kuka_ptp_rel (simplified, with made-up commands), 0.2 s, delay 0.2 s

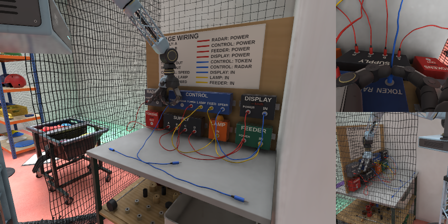R joints -62 67 -35 87 -126 -40 55, 643 481 199, 4 4 -100, -62 78 0, 0, tips 0 -14 159, 30 126 156, 0 8 161, -30 127 155. Torso joints 793. Base. Camera 228 -478 390, 38 90 -22, 92 -39 0

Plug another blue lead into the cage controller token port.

PTP_REL {A1 0.12, A2 0.46, A3 -0.21, A4 -0.97, A5 -0.16, A6 -0.55, A7 0.45}
GRIP(0.2)
